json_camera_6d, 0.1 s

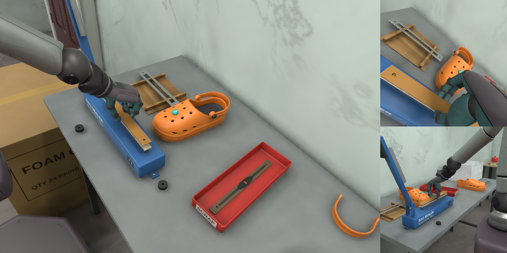R -187 -34 821, -7 72 69, 80 -38 47, 23, tips 15 26 124, 24 64 125, 6 64 125, -10 40 58, -20 38 57. Camera 1468, 9 -71 -70
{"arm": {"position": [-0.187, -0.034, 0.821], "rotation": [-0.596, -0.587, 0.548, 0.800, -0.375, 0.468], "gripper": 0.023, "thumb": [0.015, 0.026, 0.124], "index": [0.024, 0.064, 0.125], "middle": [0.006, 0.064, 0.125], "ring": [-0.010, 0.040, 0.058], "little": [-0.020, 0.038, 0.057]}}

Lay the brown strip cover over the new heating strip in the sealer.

{"arm": {"position": [-0.188, -0.029, 0.825], "rotation": [-0.597, -0.586, 0.548, 0.799, -0.376, 0.469], "gripper": 0.008, "thumb": [0.017, 0.046, 0.119], "index": [0.022, 0.053, 0.122], "middle": [0.006, 0.055, 0.122], "ring": [-0.010, 0.041, 0.057], "little": [-0.019, 0.038, 0.057]}}
